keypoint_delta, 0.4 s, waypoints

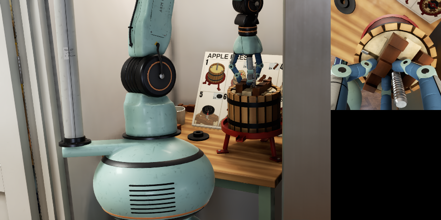R 243 456 1753, -1 100 1, 87 2 -49, 27, tips 0 -25 147, 16 10 145, -16 10 145. Base. Camera 1423, -2 30 95, 100 6 0

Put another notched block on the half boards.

R500509500513501493486500508t500507498i500495499m501495499 B500500500
